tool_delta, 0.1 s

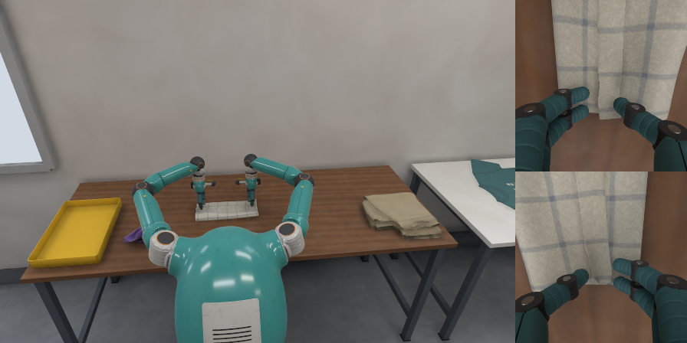R -31 1045 1417, 0 100 -8, -10 8 99, 27, tips 0 -23 145, 12 21 147, -12 21 147. L -291 1042 1388, 1 100 -7, 11 -7 -99, 27, tips 0 23 145, 12 -21 147, -12 -21 147. Base. Camera 1877, 0 52 85, 100 0 0

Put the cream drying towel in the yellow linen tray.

R500500500500500500501t500499500i500501500m500500500 L500500500501500500499t500500500i500499500m500501500
